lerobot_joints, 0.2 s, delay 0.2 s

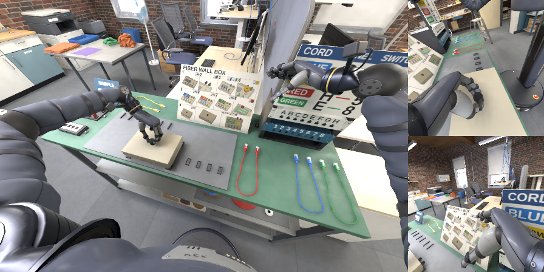R joints 56 44 -31 108 -107 58 -131, 587 -114 333, 12 75 -65, 95 11 30, 96, tips 15 -12 123, 21 106 124, 4 106 125, -13 107 122, -28 104 102. L joints 83 62 -99 77 134 -83 -70, 457 330 82, -39 -6 -92, -10 99 -2, 18, tips 16 -30 124, 23 -63 125, 7 -63 125, -10 -43 56, -22 -42 51. Torso joints 705. Base. Camera 127 17 563, 64 14 -76, 21 -98 0
{"right_j1.pos": 56.3, "right_j2.pos": 44.0, "right_j3.pos": -31.0, "right_j4.pos": 108.2, "right_j5.pos": -107.3, "right_j6.pos": 58.0, "right_j7.pos": -131.1, "right_grip.pos": 100, "right_thumb_x.pos": 14.9, "right_thumb_y.pos": -12.0, "right_thumb_z.pos": 123.1, "right_index_x.pos": 21.1, "right_index_y.pos": 105.6, "right_index_z.pos": 124.2, "right_middle_x.pos": 3.9, "right_middle_y.pos": 106.3, "right_middle_z.pos": 125.3, "right_ring_x.pos": -12.5, "right_ring_y.pos": 106.7, "right_ring_z.pos": 121.6, "right_little_x.pos": -28.1, "right_little_y.pos": 104.4, "right_little_z.pos": 102.2, "left_j1.pos": 83.4, "left_j2.pos": 62.2, "left_j3.pos": -98.6, "left_j4.pos": 77.5, "left_j5.pos": 134.1, "left_j6.pos": -83.0, "left_j7.pos": -69.7, "left_grip.pos": 19, "left_thumb_x.pos": 15.9, "left_thumb_y.pos": -30.0, "left_thumb_z.pos": 123.9, "left_index_x.pos": 23.3, "left_index_y.pos": -62.9, "left_index_z.pos": 125.2, "left_middle_x.pos": 7.5, "left_middle_y.pos": -62.8, "left_middle_z.pos": 125.1, "left_ring_x.pos": -9.9, "left_ring_y.pos": -42.8, "left_ring_z.pos": 56.1, "left_little_x.pos": -21.8, "left_little_y.pos": -41.8, "left_little_z.pos": 51.0, "t1.pos": 704.8, "forward.pos": 0.0, "left.pos": 0.0, "turn_left.pos": 0.0}

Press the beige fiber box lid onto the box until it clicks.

{"right_j1.pos": 56.2, "right_j2.pos": 44.1, "right_j3.pos": -31.0, "right_j4.pos": 108.3, "right_j5.pos": -107.3, "right_j6.pos": 57.9, "right_j7.pos": -131.1, "right_grip.pos": 100, "right_thumb_x.pos": 14.9, "right_thumb_y.pos": -12.0, "right_thumb_z.pos": 123.1, "right_index_x.pos": 21.1, "right_index_y.pos": 105.6, "right_index_z.pos": 124.3, "right_middle_x.pos": 3.9, "right_middle_y.pos": 106.3, "right_middle_z.pos": 125.3, "right_ring_x.pos": -12.6, "right_ring_y.pos": 106.7, "right_ring_z.pos": 121.6, "right_little_x.pos": -28.1, "right_little_y.pos": 104.3, "right_little_z.pos": 102.2, "left_j1.pos": 83.0, "left_j2.pos": 62.0, "left_j3.pos": -98.4, "left_j4.pos": 77.2, "left_j5.pos": 134.2, "left_j6.pos": -82.8, "left_j7.pos": -70.0, "left_grip.pos": 3, "left_thumb_x.pos": 20.9, "left_thumb_y.pos": -67.0, "left_thumb_z.pos": 106.9, "left_index_x.pos": 20.9, "left_index_y.pos": -44.2, "left_index_z.pos": 117.7, "left_middle_x.pos": 5.7, "left_middle_y.pos": -45.0, "left_middle_z.pos": 116.4, "left_ring_x.pos": -10.0, "left_ring_y.pos": -43.1, "left_ring_z.pos": 56.0, "left_little_x.pos": -21.4, "left_little_y.pos": -41.8, "left_little_z.pos": 51.0, "t1.pos": 705.2, "forward.pos": 0.0, "left.pos": 0.0, "turn_left.pos": 0.0}
